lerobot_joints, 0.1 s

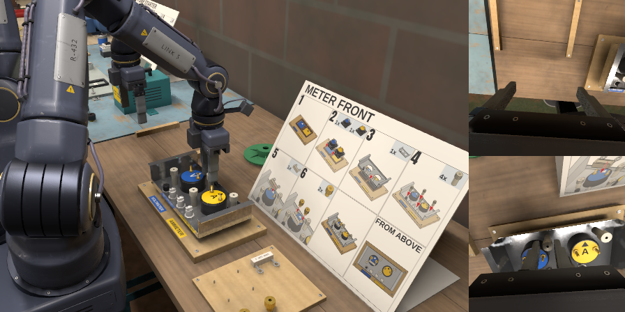R joints -67 58 -56 105 36 50 2, 410 -23 77, -1 1 -100, -8 -100 -1, 25. L joints -16 6 -14 124 -24 53 17, 335 238 151, 0 0 -100, 1 -100 0, 110. Torso joints 472. Base. Camera 15 -777 595, 45 74 -49, 85 -52 0
{"right_j1.pos": -66.7, "right_j2.pos": 57.5, "right_j3.pos": -55.6, "right_j4.pos": 105.0, "right_j5.pos": 35.5, "right_j6.pos": 50.1, "right_j7.pos": 2.3, "right_grip.pos": 23, "left_j1.pos": -16.1, "left_j2.pos": 5.8, "left_j3.pos": -14.3, "left_j4.pos": 124.2, "left_j5.pos": -23.7, "left_j6.pos": 52.9, "left_j7.pos": 17.2, "left_grip.pos": 100, "t1.pos": 471.5, "forward.pos": 0.0, "left.pos": 0.0, "turn_left.pos": 0.0}

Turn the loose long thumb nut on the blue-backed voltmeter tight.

{"right_j1.pos": -63.3, "right_j2.pos": 53.9, "right_j3.pos": -49.3, "right_j4.pos": 104.7, "right_j5.pos": 27.5, "right_j6.pos": 47.5, "right_j7.pos": -19.5, "right_grip.pos": 23, "left_j1.pos": -16.1, "left_j2.pos": 5.8, "left_j3.pos": -14.3, "left_j4.pos": 124.2, "left_j5.pos": -23.8, "left_j6.pos": 52.9, "left_j7.pos": 17.2, "left_grip.pos": 100, "t1.pos": 471.8, "forward.pos": 0.0, "left.pos": 0.0, "turn_left.pos": 0.0}
